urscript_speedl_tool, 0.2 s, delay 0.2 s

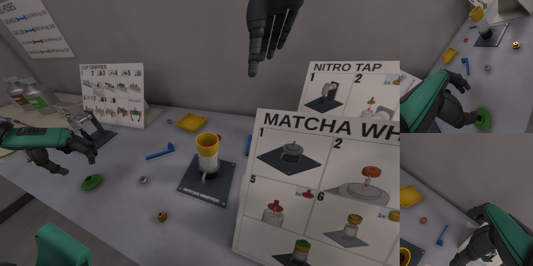R 107 73 303, 0 100 0, 36 0 93, 96, tips 15 -12 123, 21 106 124, 4 106 125, -13 107 122, -28 104 102. L -361 269 224, 1 100 1, -82 1 -58, 48, tips 15 -15 124, 24 -78 125, 6 -78 125, -10 -40 66, -22 -39 60. Base. Head 22 27. Camera 1204, -6 64 77, 100 9 0

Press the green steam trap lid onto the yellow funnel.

speedl(in_tool([0.000, 0.000, 0.000, 0.00, 0.00, 0.00]), a=5) # right
rq_move(0) # right
set_thumb([0.000, 0.000, 0.000]) # right
set_index([0.000, 0.000, 0.000]) # right
set_middle([0.000, 0.000, 0.000]) # right
set_ring([0.000, 0.000, 0.000]) # right
set_little([0.000, 0.000, 0.000]) # right
speedl(in_tool([-0.017, 0.029, 0.071, 0.00, 0.00, -0.08]), a=5) # left
rq_move(127) # left
set_thumb([0.000, 0.000, 0.000]) # left
set_index([0.000, 0.000, 0.000]) # left
set_middle([0.000, 0.000, 0.000]) # left
set_ring([0.000, 0.000, 0.000]) # left
set_little([0.000, 0.000, 0.000]) # left
set_base([0.000, 0.000, 0.00])
set_head([0.00, 0.00])
